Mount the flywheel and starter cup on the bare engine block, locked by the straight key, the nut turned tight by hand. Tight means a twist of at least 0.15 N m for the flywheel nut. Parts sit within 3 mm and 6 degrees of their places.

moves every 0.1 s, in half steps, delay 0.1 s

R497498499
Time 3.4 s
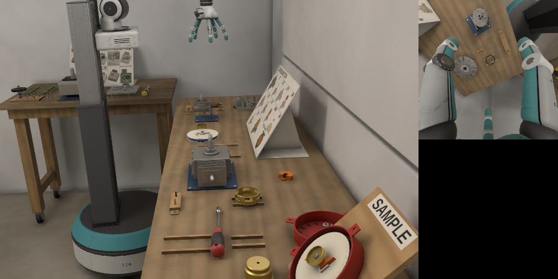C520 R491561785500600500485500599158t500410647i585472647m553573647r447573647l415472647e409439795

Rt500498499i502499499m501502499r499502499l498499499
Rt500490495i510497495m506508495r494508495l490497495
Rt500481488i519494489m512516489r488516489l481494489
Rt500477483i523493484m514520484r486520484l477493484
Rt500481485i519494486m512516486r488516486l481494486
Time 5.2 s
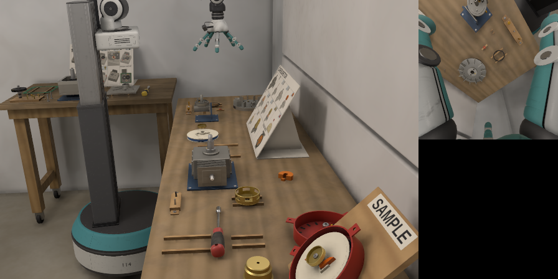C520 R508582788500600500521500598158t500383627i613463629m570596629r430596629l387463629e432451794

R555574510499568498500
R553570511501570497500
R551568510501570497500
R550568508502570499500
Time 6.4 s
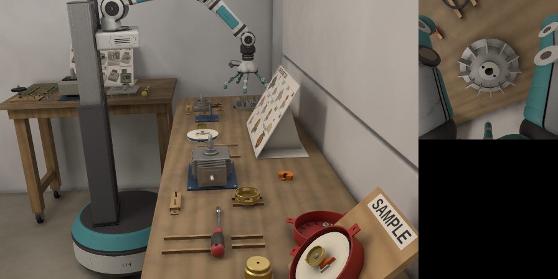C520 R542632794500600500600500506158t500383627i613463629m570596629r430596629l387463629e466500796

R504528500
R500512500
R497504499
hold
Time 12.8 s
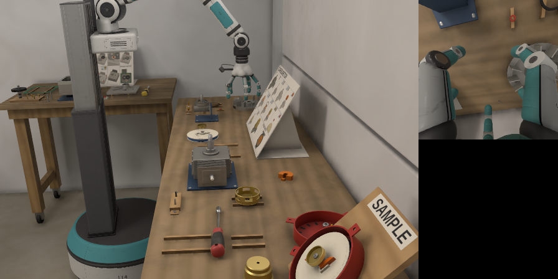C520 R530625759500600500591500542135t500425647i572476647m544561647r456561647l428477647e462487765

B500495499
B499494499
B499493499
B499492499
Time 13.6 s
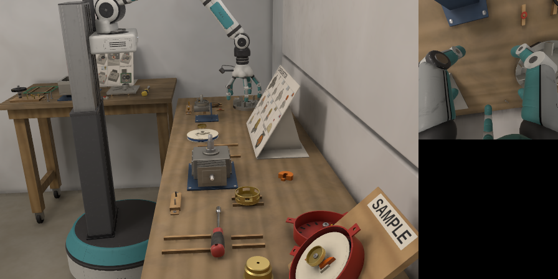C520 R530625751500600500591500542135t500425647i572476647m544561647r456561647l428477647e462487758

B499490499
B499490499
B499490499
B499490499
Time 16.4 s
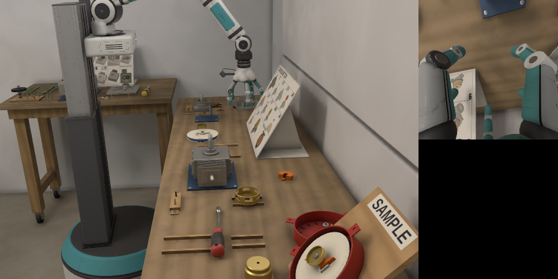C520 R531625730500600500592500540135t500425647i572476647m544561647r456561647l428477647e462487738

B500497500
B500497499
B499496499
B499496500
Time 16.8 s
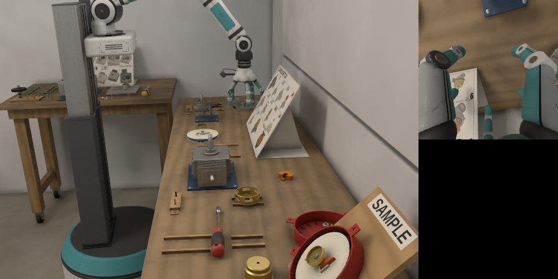C520 R531626729500600500592500540135t500425647i572476647m544561647r456561647l428477647e462487736

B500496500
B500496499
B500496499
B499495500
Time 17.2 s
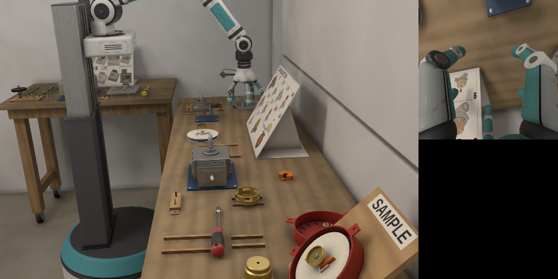C520 R531626726500600500592500540135t500425647i572476647m544561647r456561647l428477647e462487735

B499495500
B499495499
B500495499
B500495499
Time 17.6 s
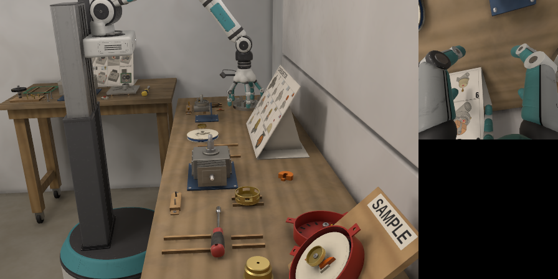C520 R530625724500600500592500540135t500425647i572476647m544561647r457562647l428477647e462487732

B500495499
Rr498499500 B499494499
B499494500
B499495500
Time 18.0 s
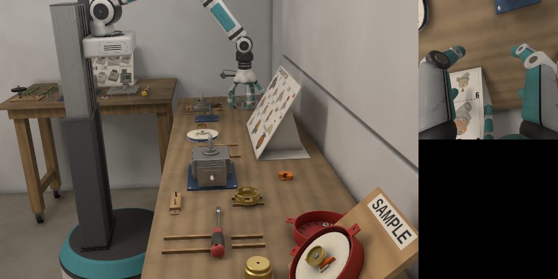C520 R530626722500600500592500540135t500425647i572476647m544561647r456561647l428477647e462487730

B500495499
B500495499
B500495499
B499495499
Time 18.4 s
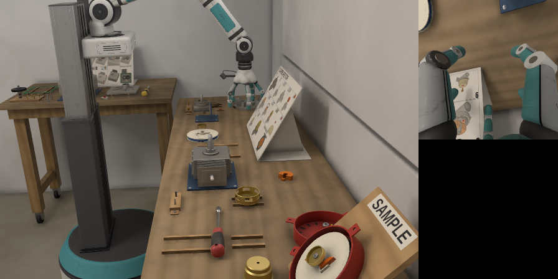C520 R531626719500600500592500540135t500425647i572476647m544561647r456561647l428477647e462487727

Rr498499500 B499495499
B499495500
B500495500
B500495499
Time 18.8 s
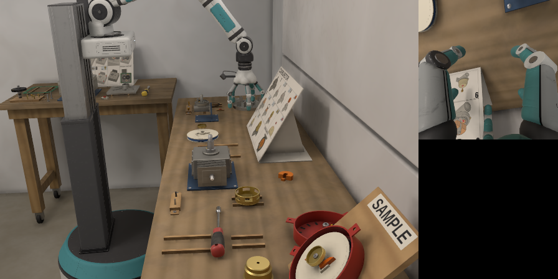C520 R530625716500600500592500540135t500425647i572476647m544561647r455561647l428477647e462487725

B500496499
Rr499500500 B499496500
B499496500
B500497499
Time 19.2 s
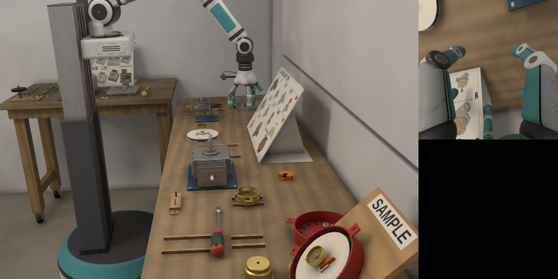C520 R530625714500600500592500539135t500425647i572476647m544561647r455561647l428477647e462487723

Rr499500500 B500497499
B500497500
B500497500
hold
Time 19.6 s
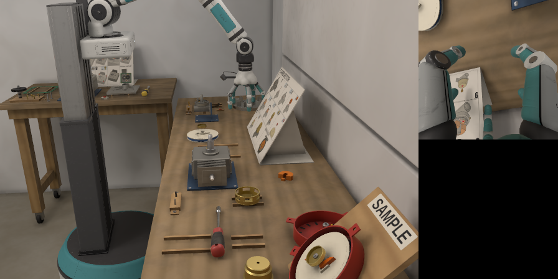C520 R530626713500600500592500539135t500425647i572476647m544561647r455561647l428477647e462487721

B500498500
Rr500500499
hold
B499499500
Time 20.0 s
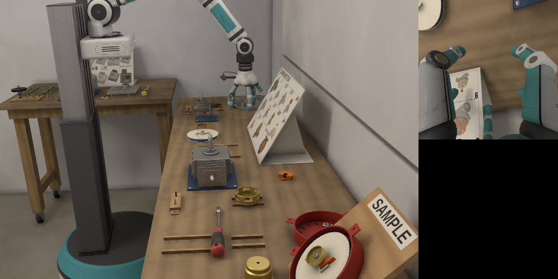C520 R530626712500600500592500539135t500425647i572476647m544561647r455561646l428477647e462487721

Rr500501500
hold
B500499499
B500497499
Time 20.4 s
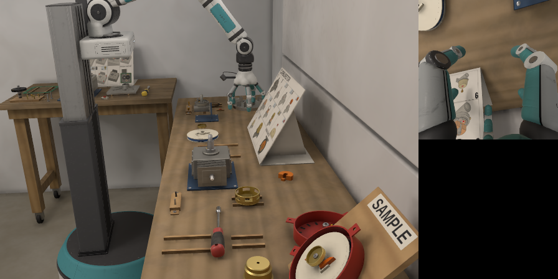C520 R530625711500600500592500539135t500425647i572476647m544561647r456562646l428477647e462487720

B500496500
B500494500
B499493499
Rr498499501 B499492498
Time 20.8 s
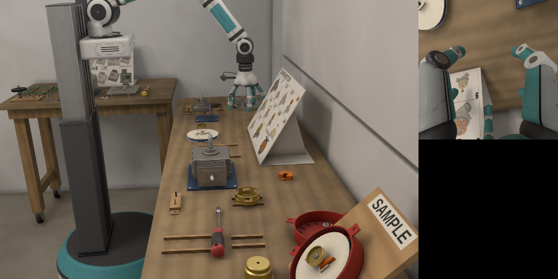C520 R530626709500600500592500539135t500425647i572476647m544561647r457562646l428477647e462487718

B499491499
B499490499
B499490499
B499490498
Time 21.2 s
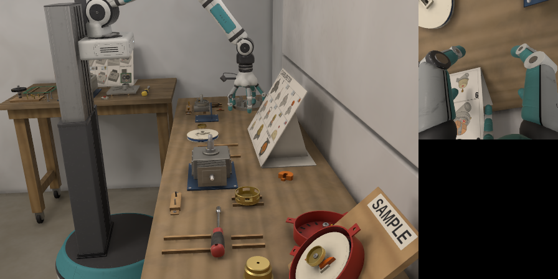C520 R530625704500600500592500539135t500425647i572476647m544561647r456562647l428477647e462487713

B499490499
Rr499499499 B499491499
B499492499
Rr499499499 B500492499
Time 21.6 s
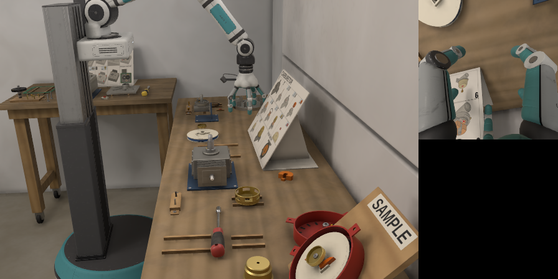C520 R530625700500600500592500538135t500425647i572476647m544561647r456561647l428477647e461487709

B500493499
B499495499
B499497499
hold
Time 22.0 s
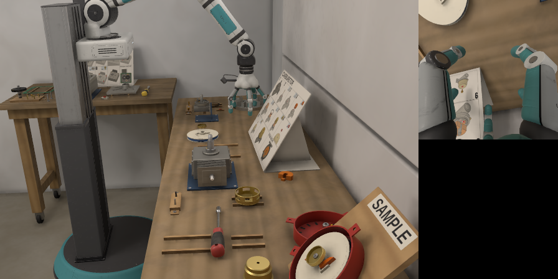C520 R530626696500600500592500538135t500425647i572476647m544561647r456561646l428477647e461487706

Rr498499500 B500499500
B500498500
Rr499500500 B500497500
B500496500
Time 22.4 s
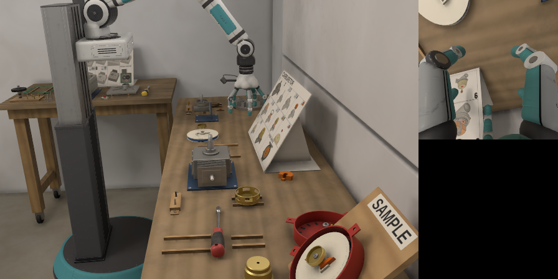C520 R530626696500600500593500538135t500425647i572476647m544561647r455560646l428477647e461487705

B499494499
B499492499
Rr499500500 B499491499
B499491499
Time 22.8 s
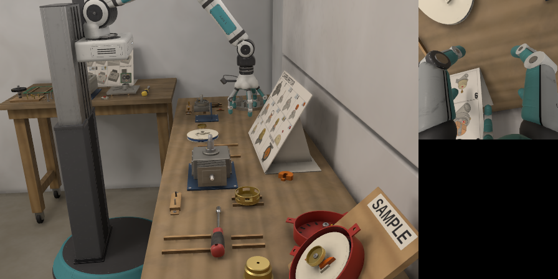C520 R530625693500600500593500538135t500425647i572476647m544561647r455561646l428477647e461487702

B499491499
B499490499
B499490499
Rr500500501 B499490499
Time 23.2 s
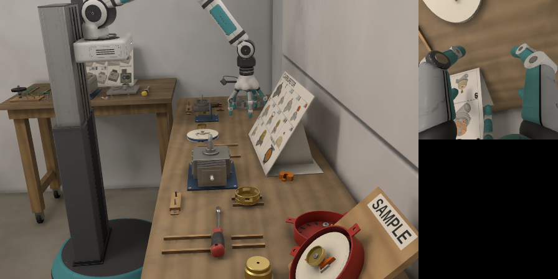C520 R529625688500600500593500538135t500425647i572476647m544561647r455561646l428477647e461487697

B499491498
B500492498
B500493499
B499494500
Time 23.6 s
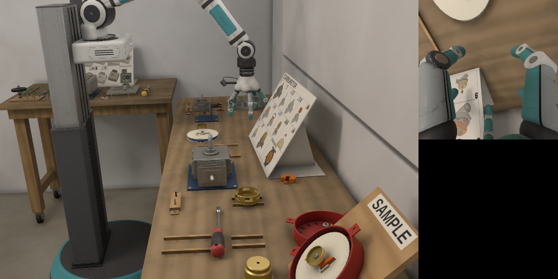C520 R529625683500600500593500537135t500425647i572476647m544561647r456562647l428477647e461487693

B499495500
Rr498499499 B500496499
hold
hold
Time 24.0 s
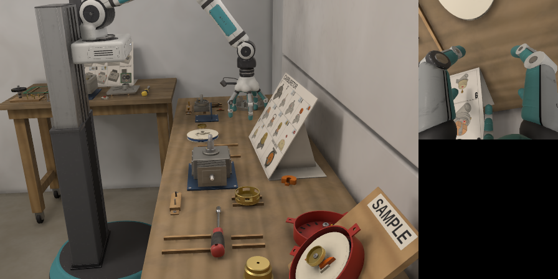C520 R529625681500600500593500537134t500425647i572476647m544561647r457561647l428477647e461487691

Rr497500499 B500499500
B499497500
B499495500
B499493499
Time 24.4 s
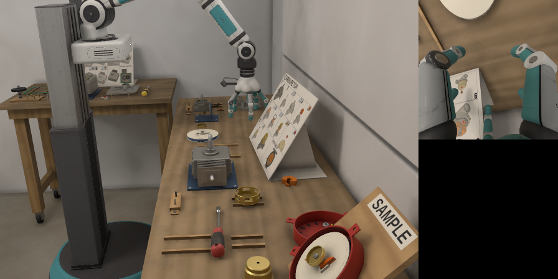C520 R529626680500600500593500537135t500425647i572476647m544561647r455561646l428477647e461487690

Rr499500500 B499492499
B499492499
Rr500501500 B500491499
B500490499
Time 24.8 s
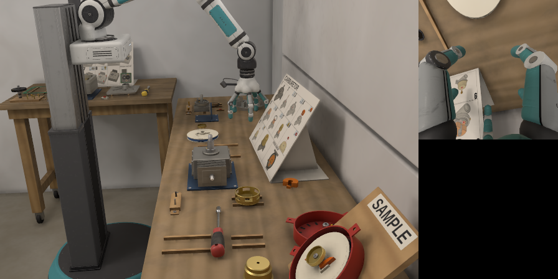C520 R529625675500600500593500537135t500425647i572476647m544561647r455561646l428477647e461487686

B499490499
B498490498
B499490498
Rr499499501 B499491499
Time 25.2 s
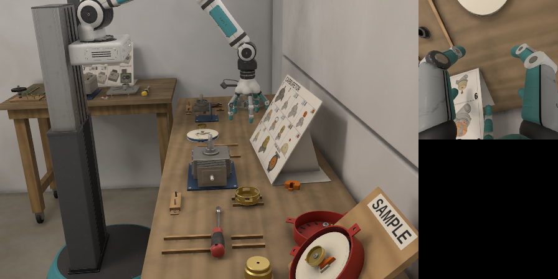C520 R529625671500600500593500536135t500425647i572476647m544561647r456562646l428477647e461487681

B499492499
B499493499
Rr499498500 B500494500
B500496500
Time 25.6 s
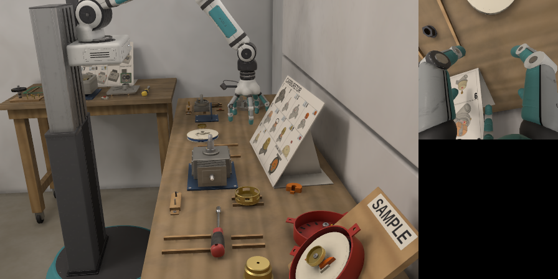C520 R528625667500600500593500536135t500425647i572476647m544561647r456562647l428477647e460487678

B500497499
hold
Rr498499500
B500498500
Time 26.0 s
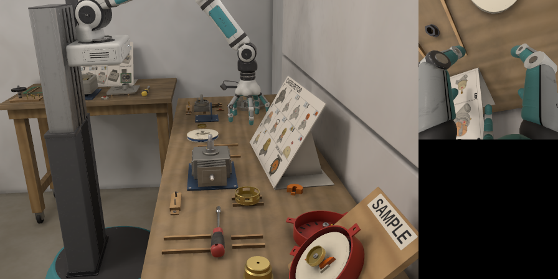C520 R528625665500600500593500536134t500425647i572476647m544561647r456560647l428477647e460487677

Rr498500499 B499496500
B499495500
B499494499
B499492499
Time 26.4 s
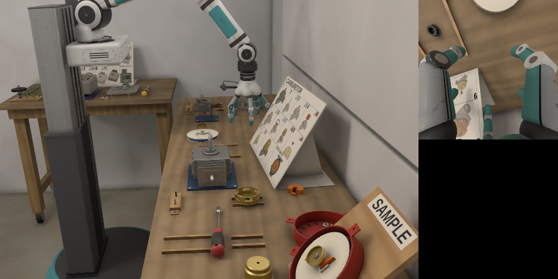C520 R528625664500600500593500536135t500425647i572476647m544561647r455560646l428477647e460487675

Rr499501500 B499491499
B500491499
B500490499
B499490499
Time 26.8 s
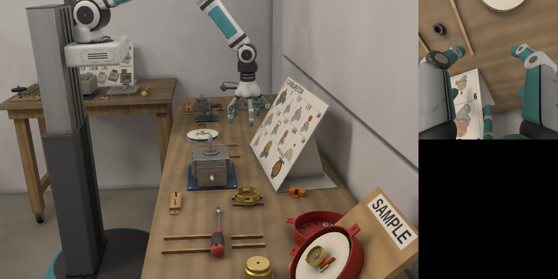C520 R528625659500600500594500535135t500425647i572476647m544561647r455561646l428477647e460487670

B498490498
B499491498
B499491499
B499492499
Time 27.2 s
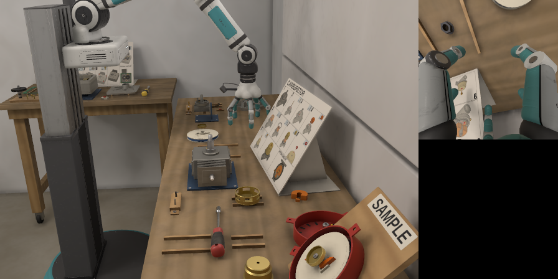C520 R528625654500600500594500535135t500425647i572476647m544561647r455562646l428477647e460487666

B499493499
Rr499499500 B500494499
B500495500
hold
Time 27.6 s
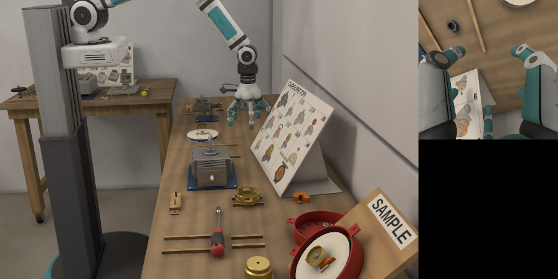C520 R527625651500600500594500535135t500425647i572476647m544561647r456561647l428477647e460487663

hold
B500499500
B500498499
Rr501500500 B499496499
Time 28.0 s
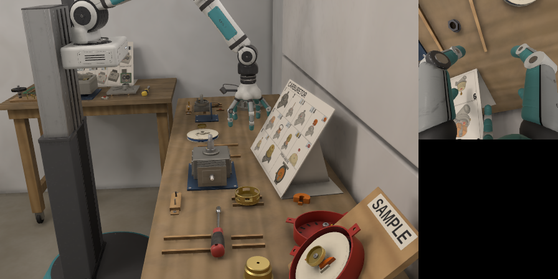C520 R528625650500600500594500535135t500425647i572476647m544561647r455561647l428477647e460487662

B499495499
B499493500
B500492499
B499491499
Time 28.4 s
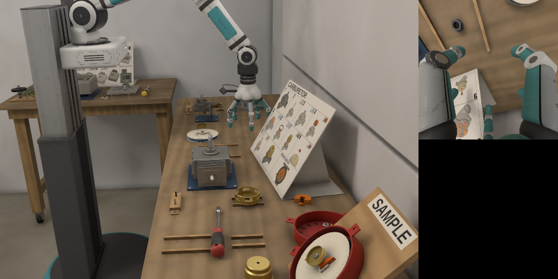C520 R527625647500600500594500535135t500425647i572476647m544561647r457561647l428477647e459487659

Rr498499500 B499491499
B499490499
B499490498
Rr498500500 B499490499
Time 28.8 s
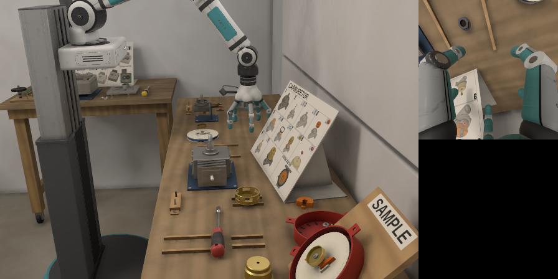C520 R527625642500600500594500534134t500425647i572476647m544561647r456561647l428477647e459487654

B499491499
B499491499
B499492499
B500493499
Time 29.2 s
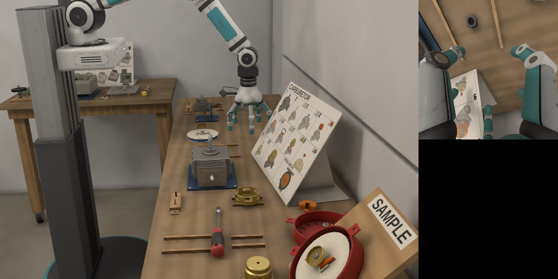C520 R526625638500600500594500534135t500425647i572476647m544561647r456561647l428477647e459487650

B500495499
B500496499
B499497500
hold
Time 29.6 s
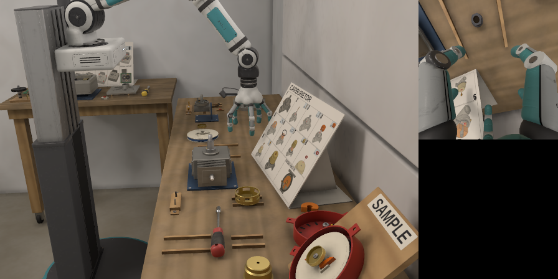C520 R526626635500600500594500534135t500425647i572476647m544561647r455561647l428477647e459487648

hold
B500498499
B500496499
B500494500
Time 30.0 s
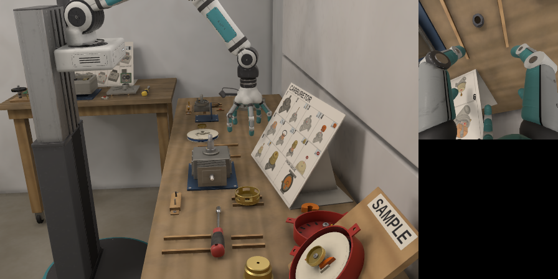C520 R526625634500600500594500534135t500425647i572476647m544561647r455561647l428477647e458487647

B499493499
B499492499
B499491499
B499490499
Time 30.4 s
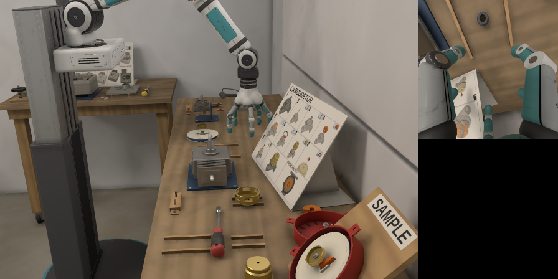C520 R526625630500600500594500533135t500425647i572476647m544561647r456561647l428477647e458487643

B499490499
B499490499
B499491498
B499491498
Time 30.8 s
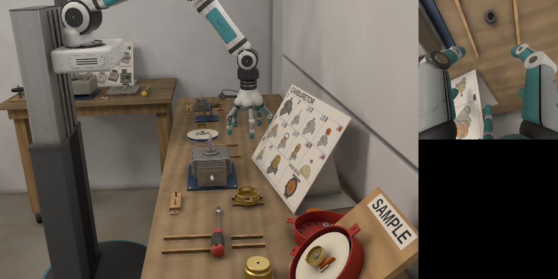C520 R525625626500600500594500533135t500425647i572476647m544561647r456561647l428477647e458487639

B499491499
B499492499
B500493499
B500495499
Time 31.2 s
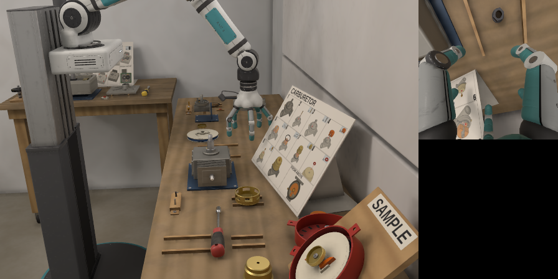C520 R525625621500600500594500533135t500425647i572476647m544561647r457561647l428477647e457487635

B500496500
Rr497499499
hold
B500499500
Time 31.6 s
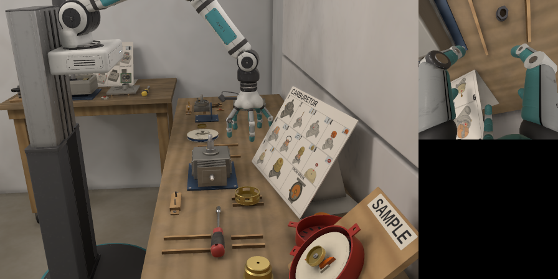C520 R525626620500600500594500533134t500425647i572476647m544561647r456561647l428477647e457487633

Rr497500500 B499497499
B499495499
B499494499
Rr498500500 B500493499
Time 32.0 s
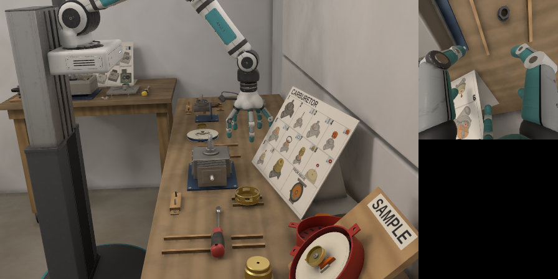C520 R525625618500600500595500533135t500425647i572476647m544561647r456561647l428477647e457487632

B499492499
B499491499
B499490499
Rr496500499 B499490499
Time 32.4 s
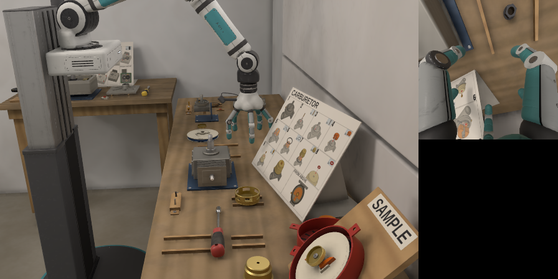C520 R524625614500600500595500533134t500425647i572476647m544561647r456561647l428477647e457487627

Rr497501499 B499490499
B499491499
B499491499
B499491499
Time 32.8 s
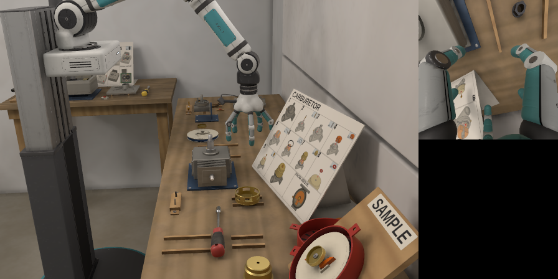C520 R524626609500600500595500532135t500425647i572476647m544561647r454561646l428477647e456487623

Rr499500500 B500492499
B500494499
Rr499500500 B499495499
B499497499
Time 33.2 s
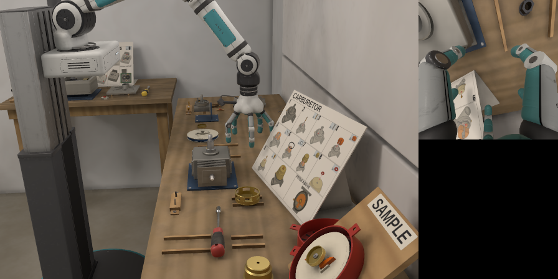C520 R524625605500600500595500532135t500425647i572476647m544561647r456562646l428477647e456487620

hold
B500498500
B500495500
B499492499
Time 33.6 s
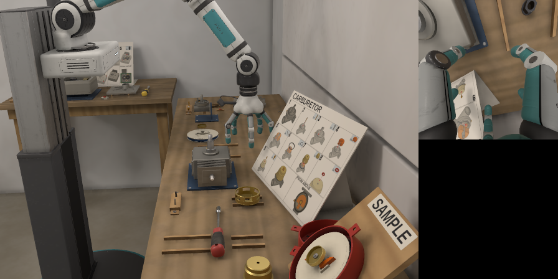C520 R523625604500600500595500532135t500425647i572476647m544561647r455561646l428477647e456487618

Rr499499500 B499488498
B499486498
B499487499
B499489499
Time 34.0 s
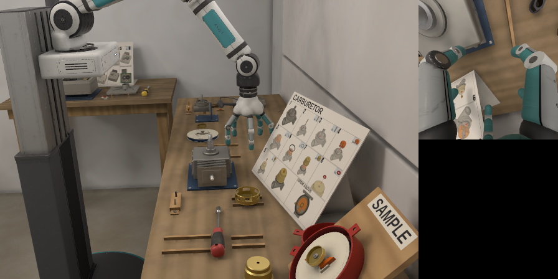C520 R523625598500600500595500531135t500425647i572476647m544561647r456561647l428477647e455487612

B499492499
Rr498500500
hold
hold
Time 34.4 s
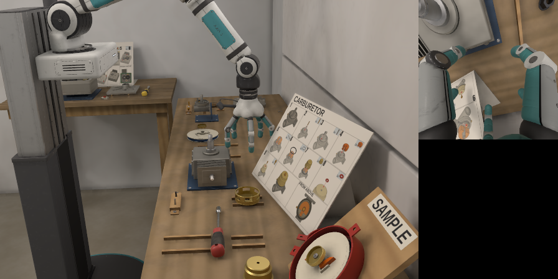C520 R522626595500600500595500531135t500425647i572476647m544561647r455561647l428477647e455487610

hold
Rr501500500
hold
hold
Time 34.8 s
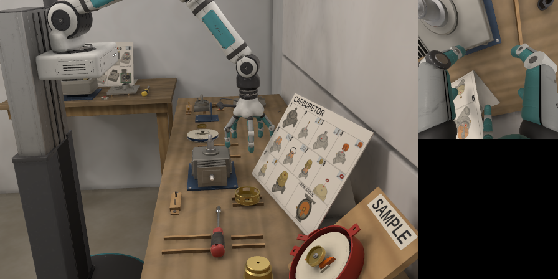C520 R522626595500600500595500531135t500425647i572476647m544561647r455561647l428477647e455487610

R493496499500496500500
R485492496500490500500
R474484492500480500500
R466476489500470500500
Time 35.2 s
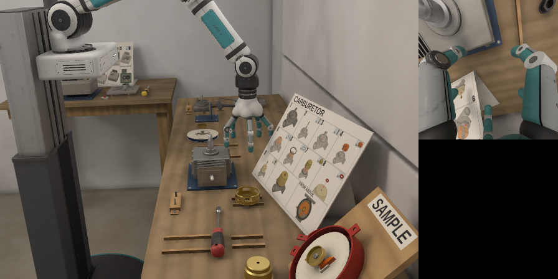C520 R521625594500600500593500536135t500425647i572476647m544561647r455561647l428477647e454484610

R454470486500460500500
R447466485500454500500
R442466483500450500500
R442466483500448500500
